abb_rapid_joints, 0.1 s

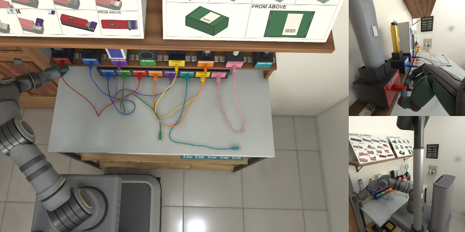R joints -37 60 -3 68 114 -72 3, 610 164 133, 75 -15 -64, -12 -99 9, 7, tips 13 24 91, 16 48 94, 6 38 52. Torso joints 578. Base. Camera 95 -307 1145, 29 1 -96, 2 -100 0
MoveAbsJ [-37.4,60.3,-2.9,68.1,113.7,-71.8,3.5], vmax, fine, tool0;
g_MoveTo 6.8;
Set_thumb [12.7,23.5,91.1];
Set_index [15.6,48.0,93.9];
Set_middle [5.7,37.9,52.3];
Set_torso [578.4];
Set_base [0.0,0.0,0.0];

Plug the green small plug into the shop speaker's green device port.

g_MoveTo 18.1;
Set_thumb [12.7,17.1,91.1];
Set_index [13.7,59.3,91.9];
Set_middle [5.7,36.2,59.1];
Set_base [-0.1,0.0,0.0];
